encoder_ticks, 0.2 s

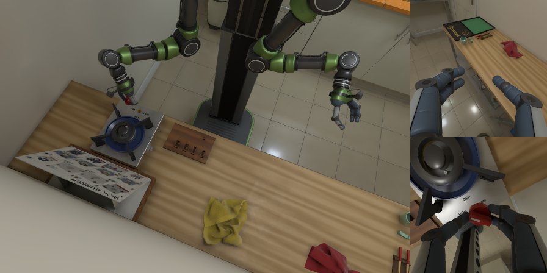R joints 43 -2 109 39 -110 85, 388 -422 166, 4 -8 -100, -44 -90 6, 29, tips 0 -22 144, 12 24 146, -12 23 146. L joints 94 -26 137 65 -98 43, 240 517 310, 53 63 -57, 76 -65 0, 50, tips 0 34 145, 12 -33 147, -12 -33 147. Torso joints 814. Base. Camera 866 75 1190, -38 -9 -92, -33 94 4
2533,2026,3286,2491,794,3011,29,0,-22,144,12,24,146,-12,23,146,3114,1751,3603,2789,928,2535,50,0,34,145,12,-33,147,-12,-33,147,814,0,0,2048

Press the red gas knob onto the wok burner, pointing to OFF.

2518,1982,3278,2473,949,3196,14,0,13,124,12,-9,131,-12,-10,132,3115,1751,3602,2790,927,2534,50,0,34,145,12,-33,146,-12,-33,146,814,0,0,2048
